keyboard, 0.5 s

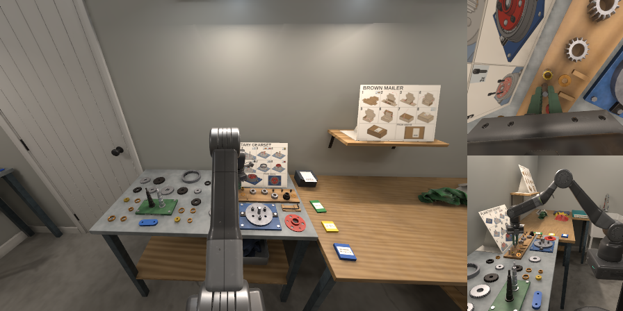R 30 653 767, 0 100 0, 50 0 -87, 11. Base. Camera 1552, 0 49 87, 100 0 0

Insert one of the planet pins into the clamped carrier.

> d32 r70 s46 x11
